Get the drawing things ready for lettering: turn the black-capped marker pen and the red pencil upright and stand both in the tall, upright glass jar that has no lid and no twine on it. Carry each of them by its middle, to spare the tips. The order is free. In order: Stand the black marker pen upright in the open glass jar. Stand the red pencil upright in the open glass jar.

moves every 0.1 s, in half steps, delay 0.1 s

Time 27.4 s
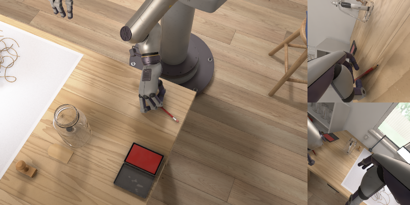C563 R443685433500600500465500407106t516488636i528615637m506616638r482616634 L510744370546583469539512591009t517471613i525427614m505463599r489469588

L500510500
L500510500
L500510500
L500508500
L500500500
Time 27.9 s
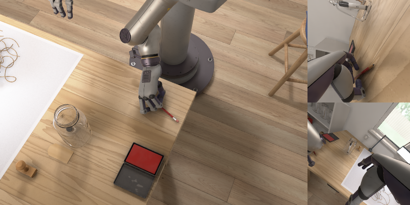C563 R443685433500600500465500407106t516488636i528615637m506616638r482616634 L509746370546583469539512591009t517471612i525427614m506463599r489469588

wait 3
Lt501499500
hold
Lt500496500i499504500
L501500497t500495500
L503502497i499505500
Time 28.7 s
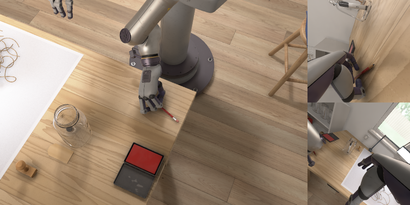C563 R443685433500600500465500407106t516488636i528615637m506616638r482616634 L509746370546583469539512591006t517469613i525429614m506463599r489469588

Li499505500
Lt500498500i499505500
L500500500499500498500t500498500i499504500
Lt500497500i499504500
Lt500497500i499504500
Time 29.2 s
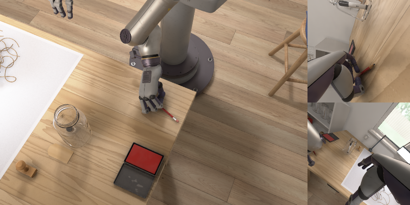C563 R443685433500600500465500407106t516488636i528615637m506616638r482616634 L510746369547583469539512591000t517464613i524436614m506463599r489469588

Lt500497500i499504501
Lt500497500i499504501
Lt500497500i499504500
Lt500496500i499504500
Lt501500499i500501499m500501499r500500499
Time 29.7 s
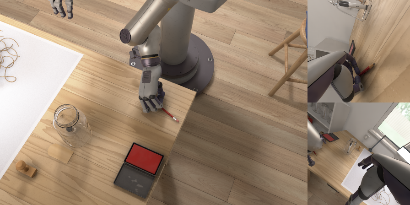C563 R443685433500600500465500407106t516488636i528615637m506616638r482616634 L510746369547583469539512591000t517460614i524442614m505463599r489469588

Lt501498497i500502498m500502495r500501496
Lr500502495
Lt500498499i500501500m500502495r500501495
L500498500i500502500m500502495r500501495
L500492500m500501495r500501496
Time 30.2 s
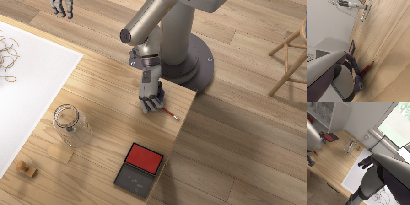C563 R443685433500600500465500407106t516488636i528615637m506616638r482616634 L510746369547583469539512591000t518460613i524442613m505466593r489471583

L500480500r500500497
L497464499499500503500r500500498
L493450499500498504500
L486436497501492508500
L475424493501488517500
